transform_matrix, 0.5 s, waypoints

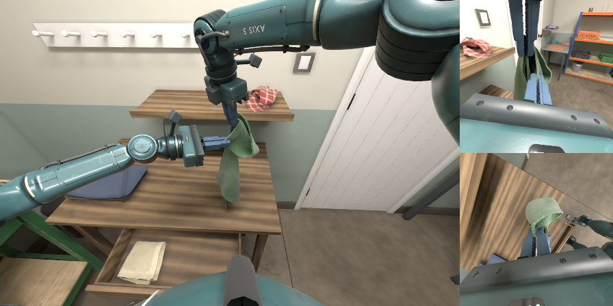R 537 20 1198, 14 -17 -98, -76 -65 1, 5. L 505 39 1147, 39 -91 -14, -91 -36 -20, 3. Base. Head 3 40. Camera 114 4 1436, 76 4 -64, 5 -100 0
right matrix: 0.633 -0.762 0.135 0.537 -0.743 -0.647 -0.170 0.020 0.217 0.007 -0.976 1.198; gripper: 0.005
left matrix: -0.126 -0.913 0.388 0.505 -0.207 -0.359 -0.910 0.039 0.970 -0.195 -0.144 1.147; gripper: 0.003
base: 0.000 0.000 0.000
head: 0.052 0.700

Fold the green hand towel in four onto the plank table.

right matrix: 0.632 -0.763 0.135 0.537 -0.743 -0.647 -0.171 0.020 0.218 0.008 -0.976 1.199; gripper: 0.006
left matrix: -0.127 -0.913 0.388 0.503 -0.207 -0.358 -0.910 0.043 0.970 -0.196 -0.143 1.134; gripper: 0.000
